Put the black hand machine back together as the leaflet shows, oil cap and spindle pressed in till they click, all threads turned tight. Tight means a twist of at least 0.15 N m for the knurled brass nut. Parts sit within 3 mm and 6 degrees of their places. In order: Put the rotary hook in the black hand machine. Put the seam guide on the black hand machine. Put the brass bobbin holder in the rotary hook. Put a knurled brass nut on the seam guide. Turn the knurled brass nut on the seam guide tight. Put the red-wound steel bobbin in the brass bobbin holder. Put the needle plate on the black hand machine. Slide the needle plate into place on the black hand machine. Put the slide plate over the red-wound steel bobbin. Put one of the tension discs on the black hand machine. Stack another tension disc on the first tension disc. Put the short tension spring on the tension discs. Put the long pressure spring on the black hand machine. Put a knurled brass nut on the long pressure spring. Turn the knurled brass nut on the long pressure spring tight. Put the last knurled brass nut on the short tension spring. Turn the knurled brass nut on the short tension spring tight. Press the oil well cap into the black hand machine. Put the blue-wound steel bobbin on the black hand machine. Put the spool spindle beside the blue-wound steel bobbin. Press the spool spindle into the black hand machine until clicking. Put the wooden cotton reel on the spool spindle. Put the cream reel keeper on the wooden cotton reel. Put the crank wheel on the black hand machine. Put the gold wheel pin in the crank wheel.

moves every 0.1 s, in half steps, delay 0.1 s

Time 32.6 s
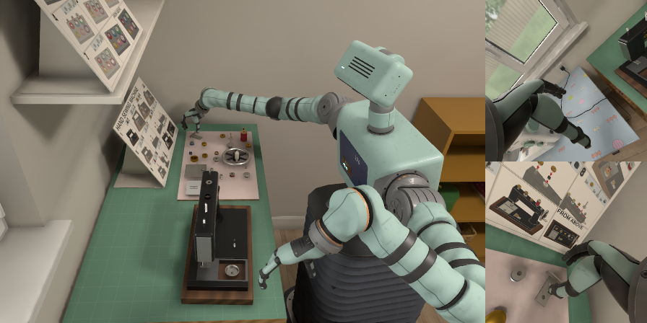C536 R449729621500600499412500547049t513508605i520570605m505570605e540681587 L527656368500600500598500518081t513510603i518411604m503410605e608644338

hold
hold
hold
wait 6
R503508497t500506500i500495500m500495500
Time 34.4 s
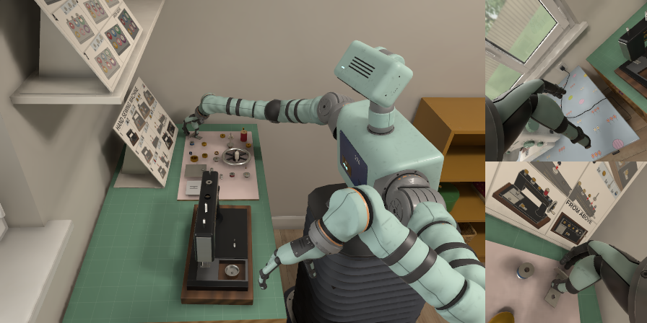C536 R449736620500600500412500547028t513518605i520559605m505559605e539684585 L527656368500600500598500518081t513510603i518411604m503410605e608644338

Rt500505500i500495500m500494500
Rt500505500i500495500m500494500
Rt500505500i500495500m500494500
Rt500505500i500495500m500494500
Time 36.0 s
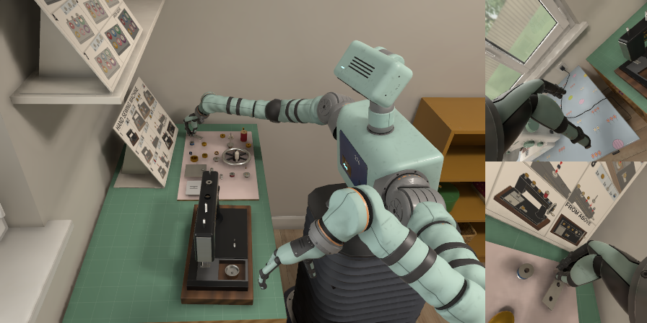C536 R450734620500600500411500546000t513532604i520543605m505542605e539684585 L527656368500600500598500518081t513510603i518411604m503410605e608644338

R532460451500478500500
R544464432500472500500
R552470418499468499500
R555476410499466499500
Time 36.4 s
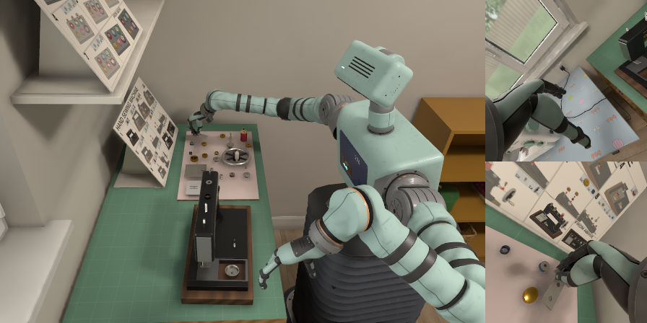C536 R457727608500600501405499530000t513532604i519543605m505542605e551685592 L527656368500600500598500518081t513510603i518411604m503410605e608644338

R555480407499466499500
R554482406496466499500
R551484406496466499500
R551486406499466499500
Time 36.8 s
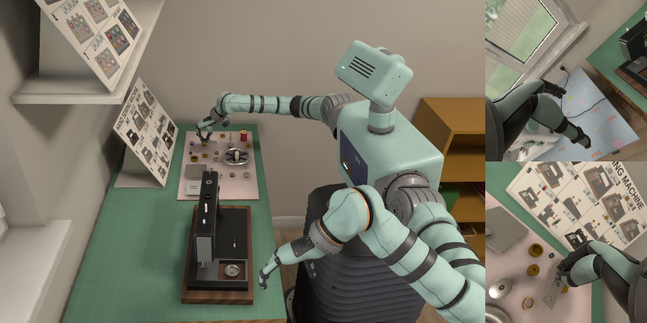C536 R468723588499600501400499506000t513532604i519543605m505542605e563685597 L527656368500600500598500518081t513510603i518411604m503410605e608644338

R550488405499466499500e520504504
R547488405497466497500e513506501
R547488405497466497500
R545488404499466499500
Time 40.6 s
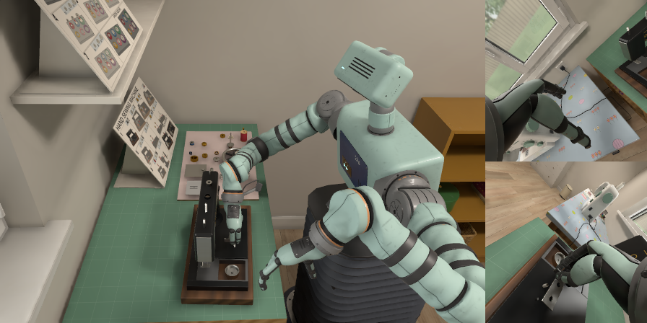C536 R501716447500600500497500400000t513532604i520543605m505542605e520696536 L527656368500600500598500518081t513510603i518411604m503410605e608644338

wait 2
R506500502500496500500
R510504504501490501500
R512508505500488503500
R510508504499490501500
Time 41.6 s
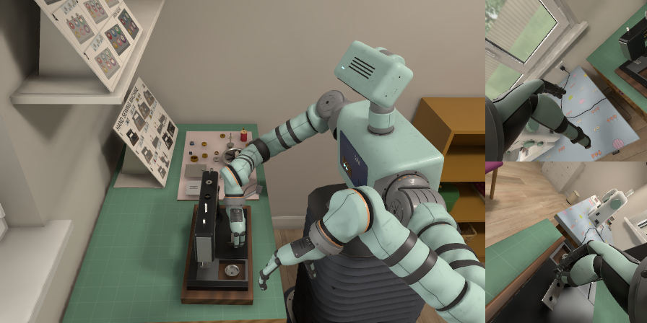C536 R504720447499600501506501400000t513532604i520543605m505542605e521697536 L527656368500600500598500518081t513510603i518411604m503410605e608644338

R503508503
R501504501
R501502501i498494498
hold
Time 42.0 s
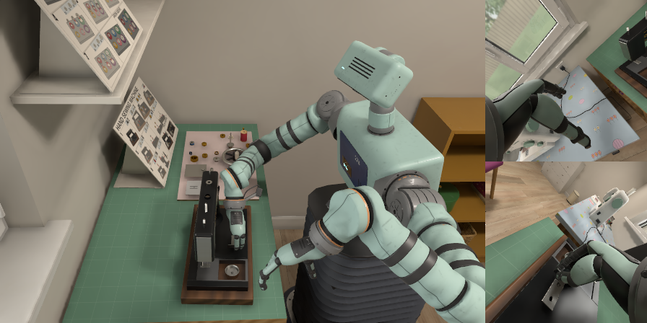C536 R504723447499600500506500400000t513532604i520543605m505542605e522699536 L527656368500600500598500518081t513510603i518411604m503410605e608644338

hold
hold
R500496503503502500500
R500498503504502498500
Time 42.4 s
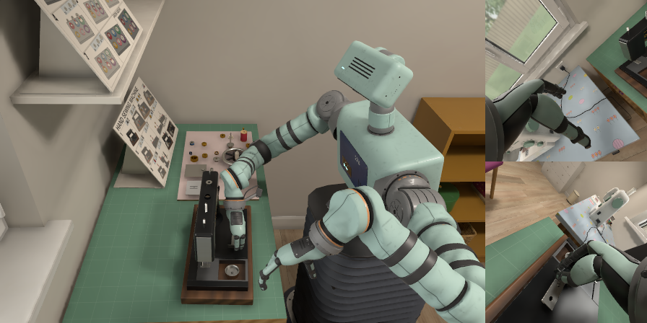C536 R504723447499600501506501400000t513532604i520543606m505542605e523699537 L527656368500600500598500518081t513510603i518411604m503410605e608644338

R501498501504502498500
R501498501504502498500
R501502501
R501506501
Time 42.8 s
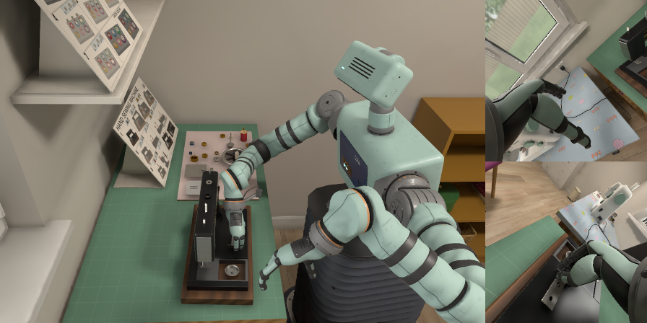C536 R504723447501600504504504400000t513532604i520543606m505542605e522698536 L527656368500600500598500518081t513510603i518411604m503410605e608644338

R501506501
R501504501
hold
hold
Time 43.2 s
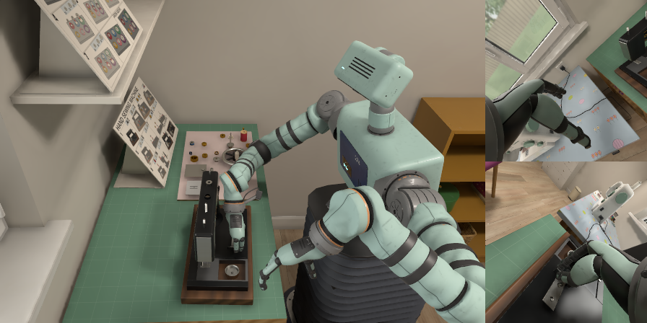C536 R504725447501600504505504400000t512532604i520544606m505542605e522698535 L527656368500600500598500518081t513510603i518411604m503410605e608644338

R500498503
hold
hold
R503492503
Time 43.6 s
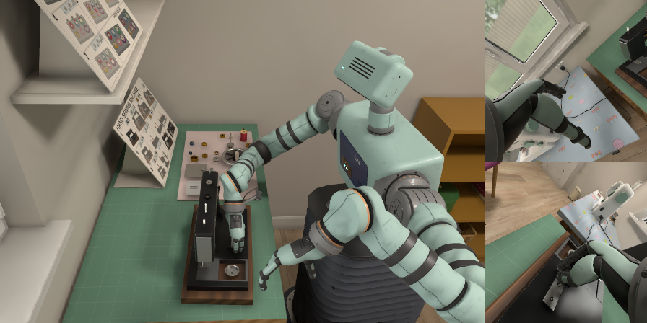C536 R504725447501600504505504400000t512532604i520544606m505542606e522699535 L527656368500600500598500518081t513510603i518411604m503410605e608644338

R503486503
R501486501
R501488501
hold
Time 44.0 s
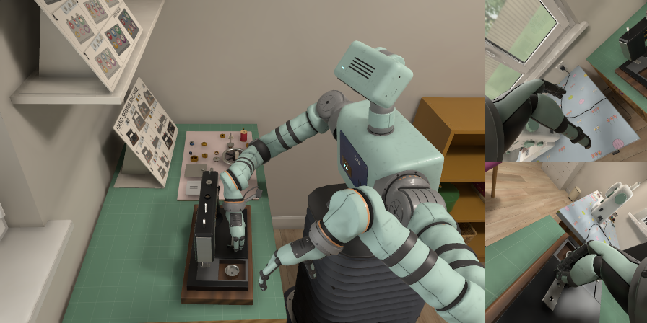C536 R504723447501600504504504400000t512532604i520544606m505542606e522698536 L527656368500600500598500518081t513510603i518411604m503410605e608644338

R500494503
hold
hold
R503498503499500499500
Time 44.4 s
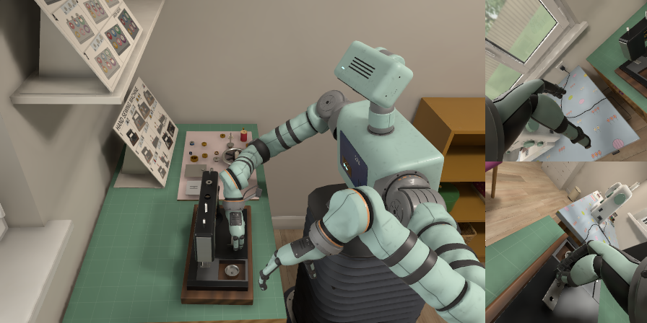C536 R503723447501600504504504400000t512532604i520544606m505542606e521697536 L527656368500600500598500518081t513510603i518411604m503410605e608644338

R503498503497498497500
R502498504496498496500
R500500503496498496500
R500504503
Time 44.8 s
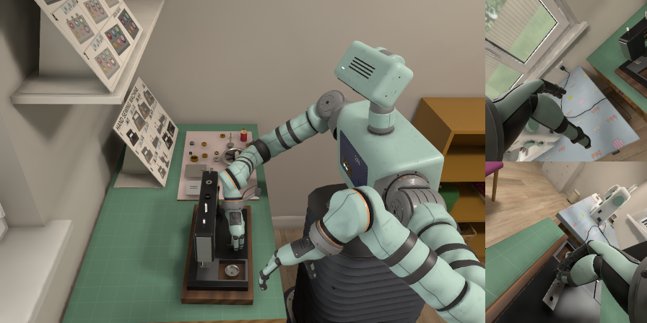C536 R504723447503600502506502400000t512532604i520544606m505542606e522698536 L527656368500600500598500518081t513510603i518411604m503410605e608644338

R501506501
R501506501
R503504503
hold
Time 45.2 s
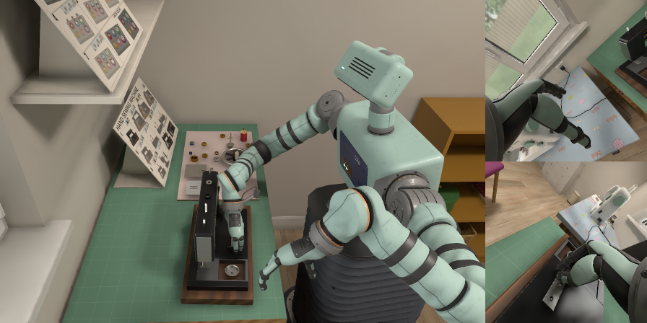C536 R504725447504600501506501400000t512532604i520544606m505542606e522699536 L527656368500600500598500518081t513510603i518411604m503410605e608644338

hold
R500498503
hold
R501498501t501511496i499495498m500494497
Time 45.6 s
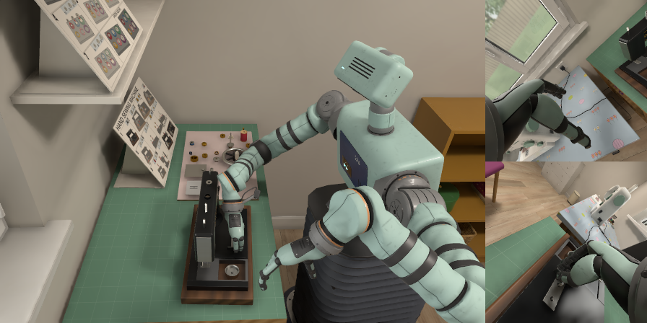C536 R504725447503600501506501400000t512532604i520544606m505542606e523699536 L527656368500600500598500518081t513510603i518411604m503410605e608644338

Rt500504499i500498499m500498499
R501498499t500499500i500501500m500501500
R501498496t500499500i500502500m500501500
R501494496t500499500i500502500m500502500
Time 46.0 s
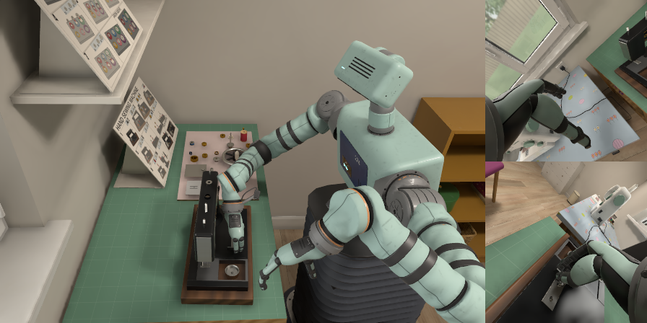C536 R504725447503600501506501400001t513530605i520544606m505543606e523699536 L527656368500600500598500518081t513510603i518411604m503410605e608644338

R501482496t500499499i500503500m500503500e496496489
R504468498t500496499i500507500m499508500e491490492
R508462512500506500500t500490499i500512500m500513500e491488508
R510462531500514500500t500485500i500515500m500515500
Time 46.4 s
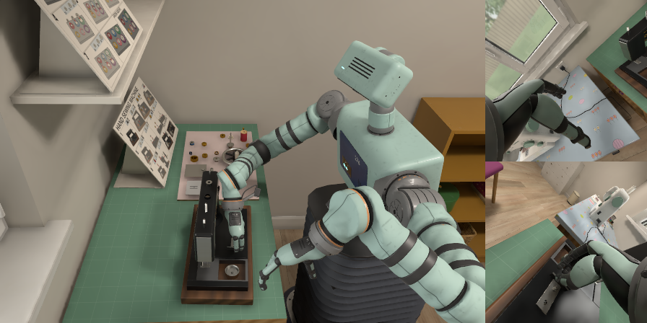C536 R504721446503600501506501400009t512527604i520549605m505548605e522698535 L527656368500600500598500518081t513510603i518411604m503410605e608644338

R514468560500522500500t500482501i500518500m500517500
R515476586500526500500t500482501i500518500m500519500
R509484601500528500500t500486500i500515500m500516500
R502488606501530499500t500493500e534496597
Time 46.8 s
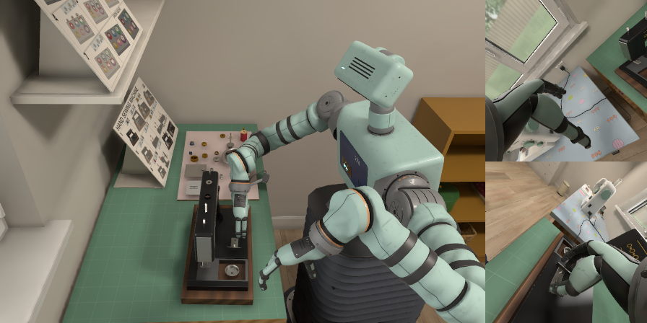C536 R506715460503600500488501401050t512507605i520570606m505569606e523696547 L527656368500600500598500518081t513510603i518411604m503410605e608644338

R495494608501530499500e543494594
R490498608503530500500e549488592
R482502607503530500500e553484587
R478502606501530501500e556480582
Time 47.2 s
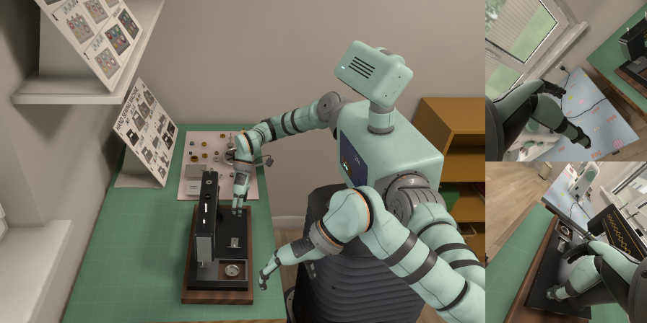C536 R505714484503600500466501406061t512502605i520576606m505576606e532695568 L527656368500600500598500518081t513510603i518411604m503410605e608645338

R474504605501532501500e558480573
R467506604503534500500e556478563
R462508603503534500500e554480553
R461508599501536501500
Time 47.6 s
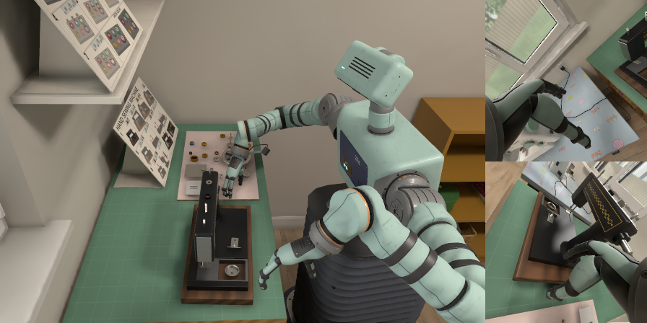C536 R499716506503600500444502417061t512502605i520576606m505576606e545690585 L527656368500600500598500518081t513510603i518411604m503410605e608645338

R459508595501536501500
R456508592501536501500
R454510588501538501500e531496517
R455510583501538501500e525502508
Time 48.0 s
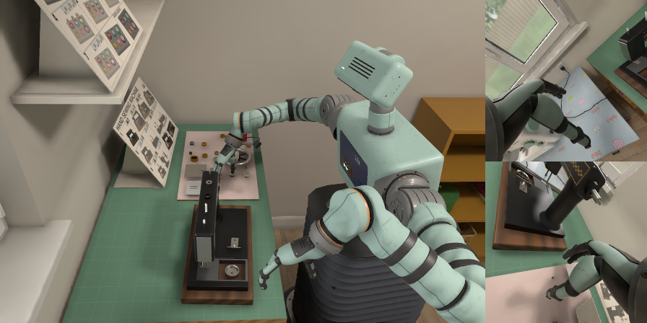C536 R489718526502600499424501435061t512502605i520576606m505576606e556686593 L527656368500600500598500518081t513510603i518411604m503410605e608645338

R455510581501538501500
R455510578501538501500
R455510575503538503500
R453510574503538503500
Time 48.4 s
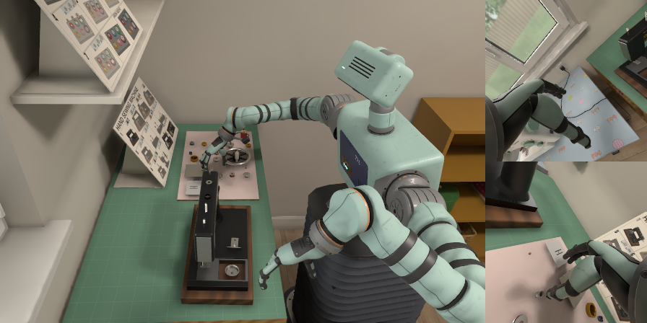C536 R479720544502600499409501459061t512502605i520576606m505576606e560686595 L527656368500600500598500518081t513510603i518411604m503410605e608644338

R452510572501538501500e494512492
R452512572501538501500
R453514571501538501500
R454512567501536501500
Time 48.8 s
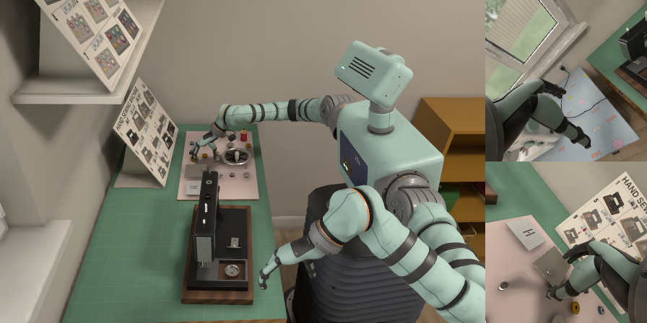C536 R469723559501600499401501486061t512502605i520576606m505576606e559687594 L527656368500600500598500518081t513510603i518411604m503410605e608644338

R460512561503532503500
R464512553503528503500
R470514543501522501500
R479512532501518501500
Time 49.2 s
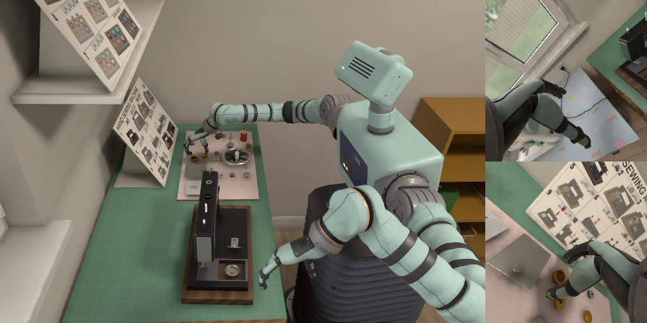C536 R460726572501600499400501509061t512502605i520576606m505576606e555688592 L527656368500600500598500518081t513510603i518411604m503410605e608644338

R487510521501514501500
R492508512501508501500
R498504506
hold
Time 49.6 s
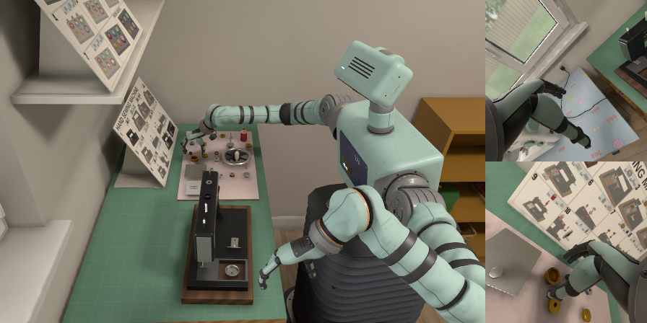C536 R457729576500600500401500517061t512502605i520576606m505576606e552689590 L527656368500600500598500518081t513510603i518411604m503410605e608644338

hold
hold
hold
hold
R501496499
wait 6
R503510500t500503500i500496500m500495500
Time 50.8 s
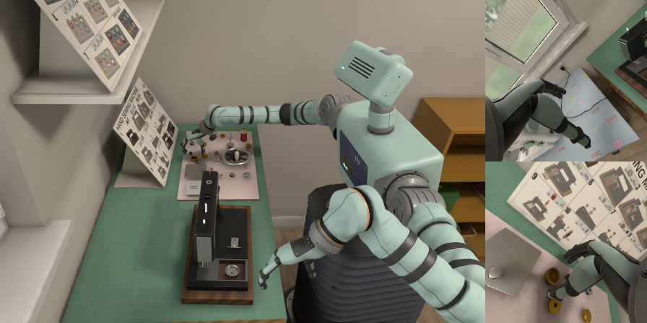C536 R457729576500600500401500517061t512502605i520576606m505576606e552690590 L527656368500600500598500518081t513510603i518411604m503410605e608644338

R504522501t500509500i500490500m500489500
R503524503t500509500i500489500m500488500
R501520501t500509500i500490500m500488500
R503516500t500509500i500488500m500489500
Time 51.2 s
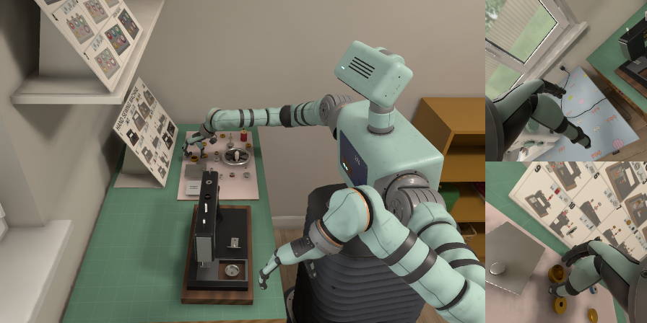C536 R457734576500600500401500517044t512510605i520566606m505566606e553691589 L527656368500600500598500518081t513510603i518411604m503410605e608644338

R503510500t500509500i500494500m500494500
Rt500509500i500494500m500495500
Rt501504499i500496499m500496499
Rt501510497i499493498m500492497
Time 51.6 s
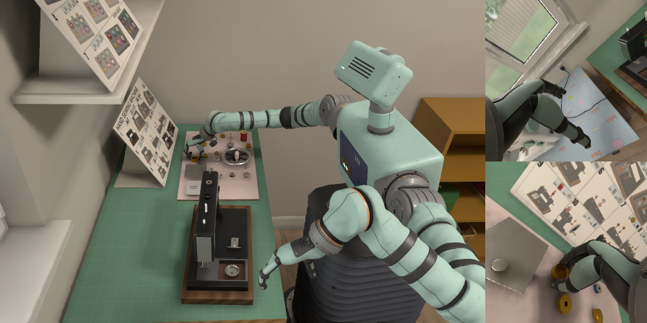C536 R457736576500600500401500517028t512517605i520559606m505558606e553692588 L527656368500600500598500518081t513510603i518411604m503410605e608644338

Rt502515495i499491497m500490496
Rt501515496i499493498m500492497
Rt501517496i499493498
R503494500t501517496i499492498m500492497
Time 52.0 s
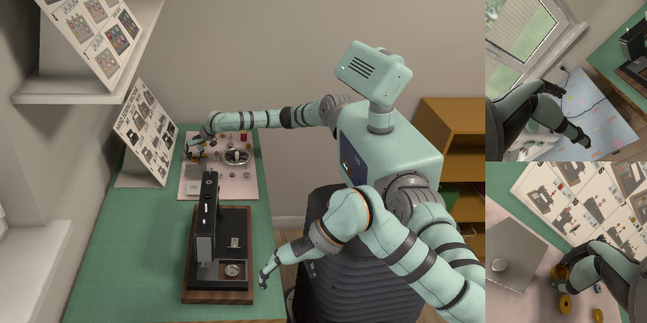C536 R457736576500600500401500517026t513518604i520557605m505556605e553692588 L527656368500600500598500518081t513510603i518411604m503410605e608644338

R504482498
R508466494500496500500
R524456479500492500500
R543452461500488500500
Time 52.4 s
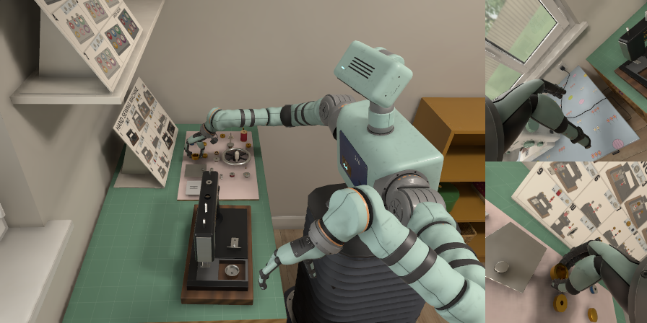C536 R459731575500600500401500515026t513518604i520557605m506556605e553691589 L527656368500600500598500518081t513510603i518411604m503410605e608644338

R558456444500484500500
R567464431499482499500
R567472421499482499500e525500508
R564478418499480499500
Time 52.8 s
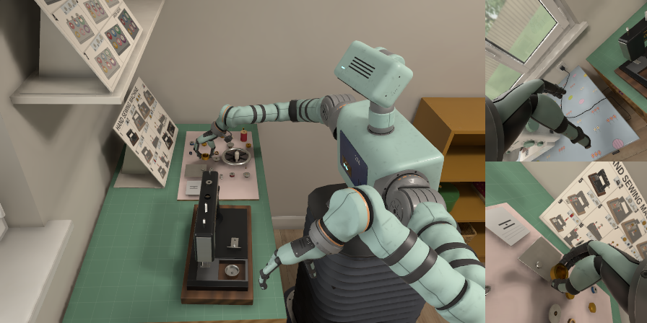C536 R471723562500600501400500503026t513518604i520557605m506556605e560688594 L527656368500600500598500518081t513510603i518411604m503410605e608644338

R561482416499480499500
R560486411499480499500
R557488409499478499500
R554488406499478499500
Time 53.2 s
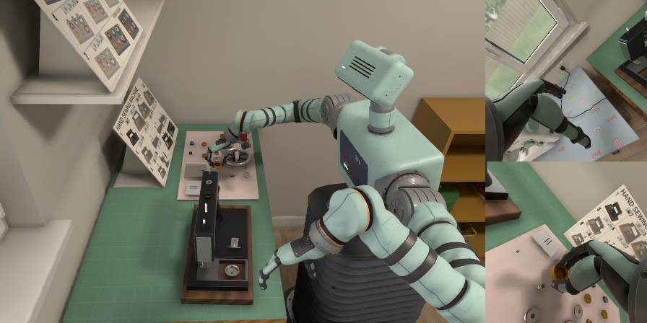C536 R484720543499600500401500488026t513518604i520557605m506556605e563689594 L527656368500600500598500518081t513510603i518411604m503410605e608644338

R550488405499480499500e470522476
R548490404499480499500e464528468
R544492402499480499500e458528460
R542492401499480499500e453530450
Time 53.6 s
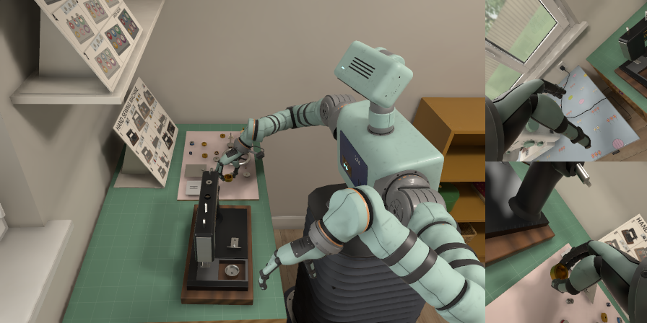C536 R494719522500600501404500473026t513518604i520557605m506556605e557693590 L527656368500600500598500518081t513510603i518411604m503410605e608644338

R538492400499482499500
R535492400499482499500
R531492399500482500500
R526494398500484500500
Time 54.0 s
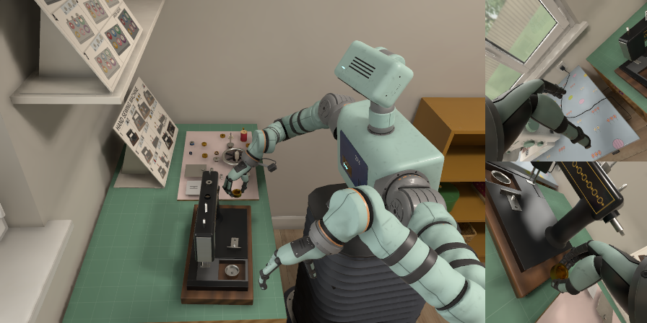C536 R502718500500600501408500460026t513518604i520557605m506556605e546699577 L527656368500600500598500518081t513510603i518411604m503410605e608644338

R522494397497484500500
R519494397497484500500
R515494398499484499500
R511494397499484499500
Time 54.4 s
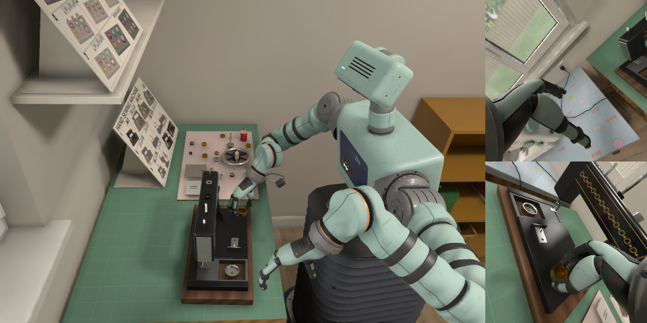C536 R506717476500600501414500450026t513518604i520557605m506556605e535705558 L527656368500600500598500518081t513510603i518411604m503410605e608644338

R504496396497486500500
R498498397497486500500
R494498401497484500500
R487498406499484501500
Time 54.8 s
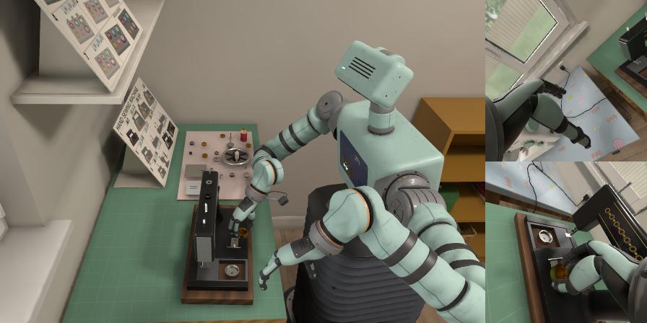C536 R506717453500600501420501440026t513518604i520557605m506556605e528705537 L527656368500600500598500518081t513510603i518411604m503410605e608644338

R485500417499486501500
R482502430497488500500
R483504447497490500500
R485506460497492500500
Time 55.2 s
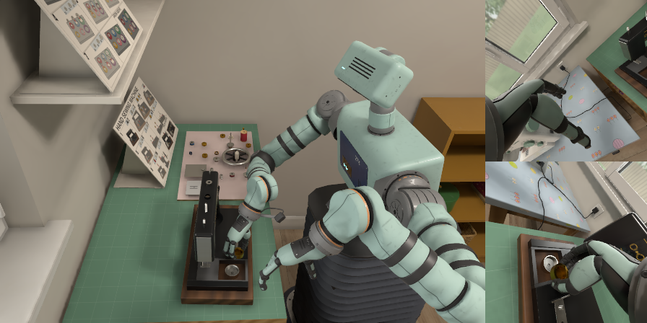C536 R502718435500600501426501432026t513518604i520557605m506556605e524700522 L527656368500600500598500518081t513510603i518411604m503410605e608644338

R488508474497494500500
R492506488497496500500e490488496
R494502498
hold
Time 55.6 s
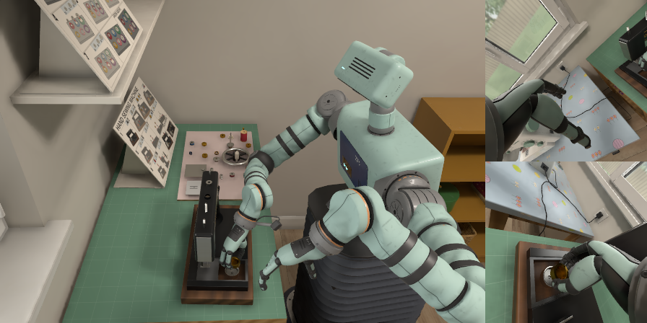C536 R500720430500600501429501429026t513518604i520557605m506556605e522698518 L527656368500600500598500518081t513510603i518411604m503410605e608644338

hold
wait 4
R502498504
hold
hold
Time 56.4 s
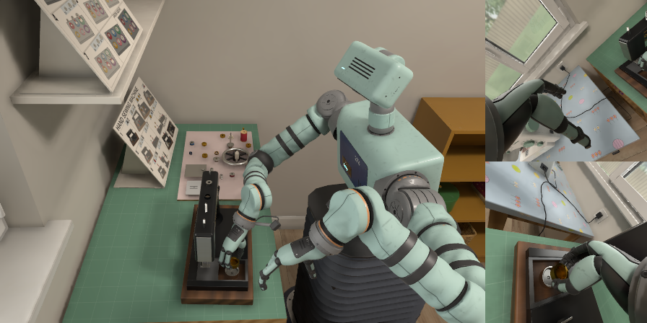C536 R500721430500600500429500429026t513518604i520557605m506556605e522697518 L527656368500600500598500518081t513510603i518411604m503410605e608644338

hold
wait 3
R499504501
R497514500
R497520500
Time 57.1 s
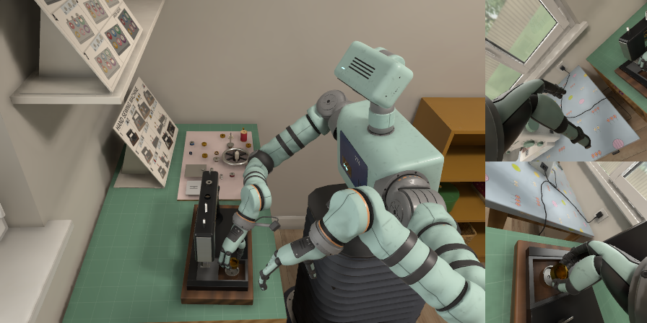C536 R500722430500600500429500429026t513518604i520557605m506556605e522697518 L527656368500600500598500518081t513510603i518411604m503410605e608644338

R499518501
R501514501
R501512501
R501508501
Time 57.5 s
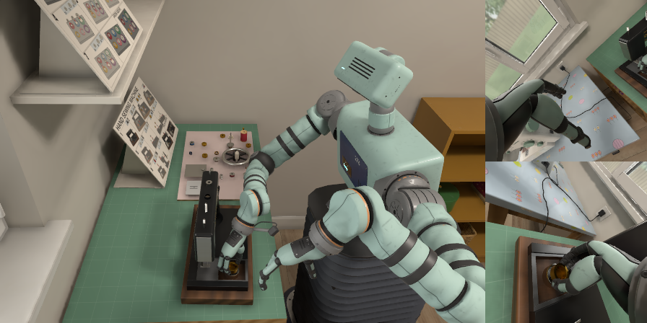C536 R499726430500600500429500429026t513518604i520557605m506556605e523699519 L527656368500600500598500518081t513510603i518411604m503410605e608644338

R503504503
hold
hold
hold
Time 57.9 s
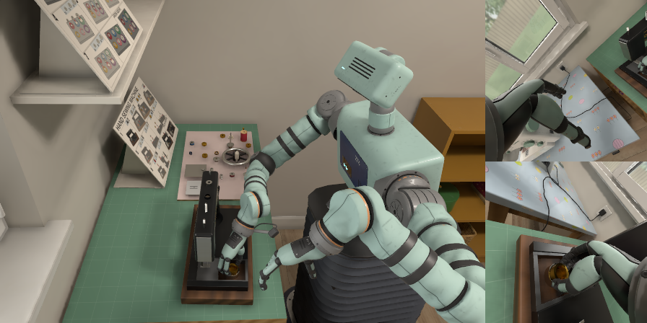C536 R499727430500600500429500429026t513518604i520557605m506556605e524699519 L527656368500600500598500518081t513510603i518411604m503410605e608644338

Rt500509498i500496499m500496499
Rt500501500i500500501m500499500
Rt500499500i500501500m500501500
Rt500499500i500502500m500502500
R502484504t500499500i500503499m500503500
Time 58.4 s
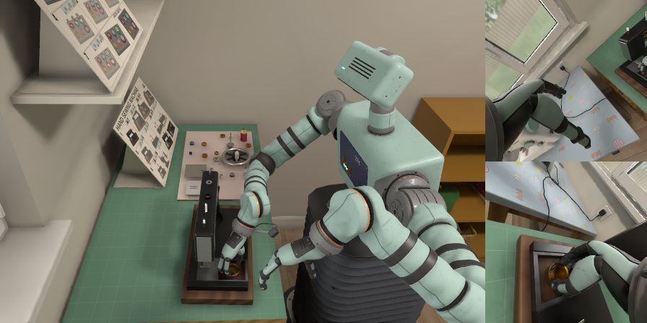C536 R499727430500600500429500429029t513515604i520557605m506556605e524699519 L527656368500600500598500518081t513510603i518411604m503410605e608644338

R505468510t500498500i500503500m500504500
R514462529500504500500t500492500i500509500m500511500
R523464552500508500500t500491500i500512500m500513500
R527468575500512500500t500494500
